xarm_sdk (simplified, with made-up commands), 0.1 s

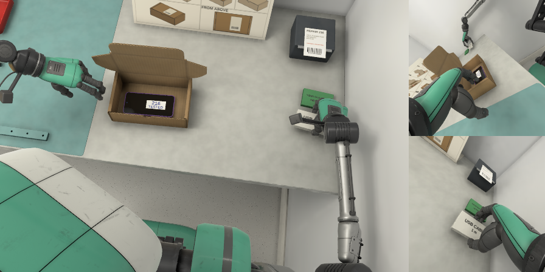R 499 -452 840, 1 0 -100, 99 -13 1, 48, tips 15 16 124, 24 79 125, 6 79 125, -10 42 56, -22 42 51. L 459 189 902, 4 -21 -98, -5 98 -21, 74, tips 15 -3 125, 23 -91 126, 6 -91 125, -10 -41 66, -22 -39 59. Base. Camera 49 -169 1829, 34 2 -94, 14 -99 3
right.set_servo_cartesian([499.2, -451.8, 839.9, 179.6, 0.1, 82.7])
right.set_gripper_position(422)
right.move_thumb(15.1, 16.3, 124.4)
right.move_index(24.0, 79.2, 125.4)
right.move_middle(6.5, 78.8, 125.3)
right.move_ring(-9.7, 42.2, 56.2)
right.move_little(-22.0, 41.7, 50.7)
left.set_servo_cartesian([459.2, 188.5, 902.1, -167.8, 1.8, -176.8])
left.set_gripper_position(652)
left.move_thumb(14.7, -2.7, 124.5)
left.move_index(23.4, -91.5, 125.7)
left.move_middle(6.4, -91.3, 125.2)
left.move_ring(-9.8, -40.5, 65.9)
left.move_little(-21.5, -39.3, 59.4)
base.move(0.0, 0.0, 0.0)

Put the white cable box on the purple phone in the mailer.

right.set_servo_cartesian([496.1, -445.6, 860.5, 179.7, 0.0, 82.7])
right.set_gripper_position(292)
right.move_thumb(15.2, 24.7, 123.6)
right.move_index(23.7, 75.8, 125.3)
right.move_middle(6.3, 73.4, 124.3)
right.move_ring(-9.8, 42.0, 56.3)
right.move_little(-21.7, 41.8, 50.5)
left.set_gripper_position(655)
left.move_thumb(14.8, -2.4, 124.5)
left.move_index(23.6, -90.6, 125.7)
left.move_middle(6.4, -91.7, 125.2)
left.move_ring(-9.8, -40.6, 65.9)
left.move_little(-21.3, -39.4, 59.4)
